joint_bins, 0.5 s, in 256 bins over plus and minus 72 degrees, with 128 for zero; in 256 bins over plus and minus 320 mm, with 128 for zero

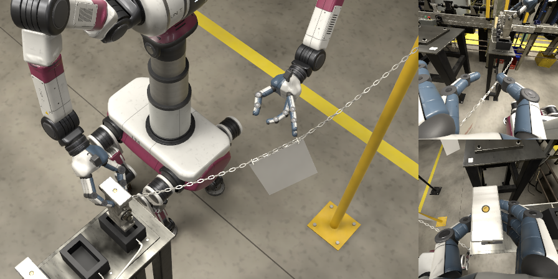R joints 164 37 -58 133 -70 45 98, 367 -523 213, 77 0 -63, -1 -100 -1, 34, tips 0 -28 145, 23 25 146, 0 25 146, -23 24 146. L joints 109 24 30 108 73 -38 -77, 465 -28 180, 6 -95 -29, -100 -7 -1, 30, tips 0 25 145, 23 -103 129, 0 -22 146, -23 -102 129. Torso joints 327. Camera 1008 -914 1552, -36 43 -83, 73 68 4

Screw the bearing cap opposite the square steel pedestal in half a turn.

125 128 128 128 128 131 129 39 128 128 128 128 128 128 128 128 128 128 128 128 128 128 128 128 128 128 128 60 128 128 128 128 128 128 128 128 128 128 128 128 128
